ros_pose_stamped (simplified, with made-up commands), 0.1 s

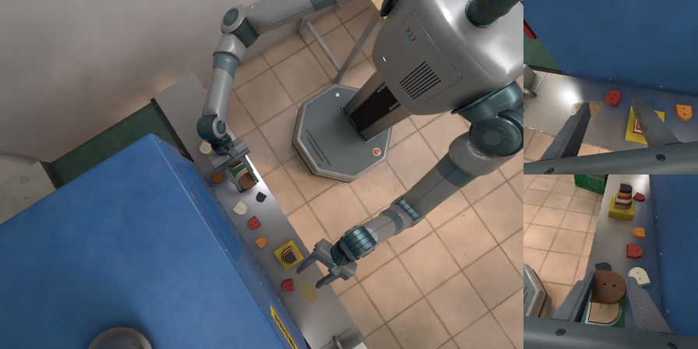R 640 -9 108, 0 69 -72, 100 1 1, 54. L 632 380 162, 64 24 -73, 35 -94 0, 68. Base. Camera 640 79 1143, -6 -8 -100, -84 54 1
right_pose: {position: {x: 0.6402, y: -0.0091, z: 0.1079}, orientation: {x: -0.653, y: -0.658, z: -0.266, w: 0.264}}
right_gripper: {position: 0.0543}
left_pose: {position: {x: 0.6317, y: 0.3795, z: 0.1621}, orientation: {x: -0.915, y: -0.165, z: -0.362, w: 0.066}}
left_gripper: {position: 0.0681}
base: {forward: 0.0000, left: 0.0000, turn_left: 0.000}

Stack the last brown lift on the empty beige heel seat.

right_pose: {position: {x: 0.6399, y: -0.0292, z: 0.1001}, orientation: {x: -0.653, y: -0.658, z: -0.265, w: 0.264}}
right_gripper: {position: 0.0445}
left_pose: {position: {x: 0.6318, y: 0.3796, z: 0.1621}, orientation: {x: -0.915, y: -0.165, z: -0.361, w: 0.067}}
base: {forward: 0.0000, left: 0.0001, turn_left: 0.000}
